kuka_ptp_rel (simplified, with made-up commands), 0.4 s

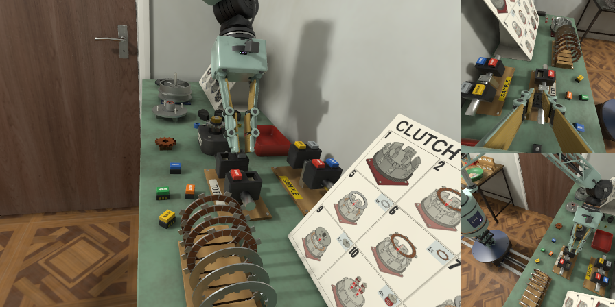R joints -13 60 66 -36 67 121, 996 31 109, 0 -56 -83, -100 1 0, 23. Torso joints 152. Camera 783 -545 403, 28 84 -47, 96 -25 11

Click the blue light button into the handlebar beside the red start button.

GRIP(32.4)
